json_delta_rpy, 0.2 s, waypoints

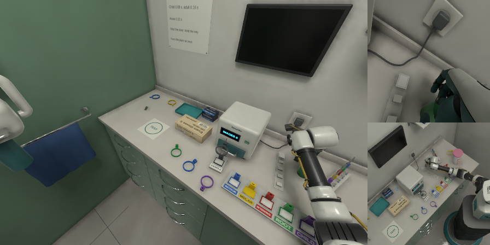R 497 -561 97, -5 5 -100, 65 -75 -7, 26, tips 17 18 107, 17 75 107, 7 43 74, -10 40 67, -21 40 59. Base. Camera 77 -8 669, 77 -2 -64, -3 -100 0

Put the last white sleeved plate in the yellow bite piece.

{"arm": {"position": {"x": 37.9, "y": -2.8, "z": -21.8}, "rotation": {"roll": -0.9, "pitch": -1.8, "yaw": 8.8}, "thumb": {"thumb_x": 0.0, "thumb_y": 0.1, "thumb_z": 0.0}, "middle": {"middle_x": 0.0, "middle_y": 0.0, "middle_z": 0.1}, "ring": {"ring_x": -0.1, "ring_y": 0.1, "ring_z": -0.1}, "little": {"little_x": 0.3, "little_y": -0.1, "little_z": 0.1}}, "base": {"forward": 0.0, "left": -0.2, "turn_left": 0.0}}
